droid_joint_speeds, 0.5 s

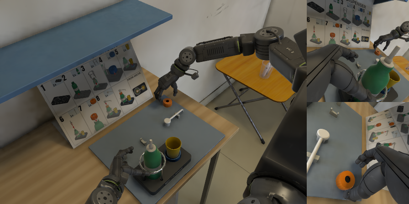R joints 81 50 -100 80 113 -43 -45, 577 -220 58, 0 0 -100, 49 87 0, 60, tips 12 3 104, 20 76 105, 5 76 105, -9 34 55, -18 33 50. L joints 37 72 -58 117 126 -27 7, 426 137 141, -27 -83 -48, -95 31 1, 81, tips 13 11 103, 20 -89 104, 5 -88 106, -8 -34 55, -18 -33 50. Torso joints 702. Base. Camera 121 422 800, 46 -55 -70, -78 -62 -3

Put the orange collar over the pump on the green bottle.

[-0.12, -0.04, 0.03, -0.09, 0.02, 0.05, -0.12, 0.37, 0.000, 0.010, 0.000, 0.000, -0.010, 0.000, 0.000, -0.010, 0.000, 0.000, 0.000, 0.000, 0.000, 0.000, 0.000, 0.08, -0.06, -0.15, 0.10, -0.28, 0.15, 0.26, 0.13, 0.000, -0.020, 0.002, 0.000, 0.017, 0.002, 0.000, 0.018, -0.001, 0.000, 0.000, 0.000, 0.000, 0.000, 0.000, 0.000, 0.000, 0.000, 0.000]
